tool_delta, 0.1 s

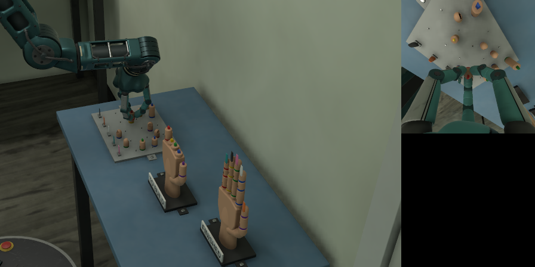R -148 1005 1488, 0 100 0, 65 0 -76, 9, tips 0 -12 151, 11 6 151, -11 7 151. Base. Camera 1088, 3 58 81, 100 -5 0

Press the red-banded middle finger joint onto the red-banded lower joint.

R493528462500500538537t500537471i459476457m541476457 B500500500
